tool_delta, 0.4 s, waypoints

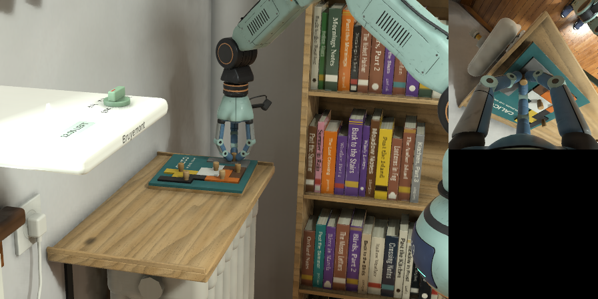R 31 568 1726, 0 100 -1, 1 -1 -100, 8, tips 0 -11 146, 10 6 146, -11 7 146. Camera 1443, 0 31 95, 100 -1 0

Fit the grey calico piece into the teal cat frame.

R500500500500500500509t500495500i503502500m496503501
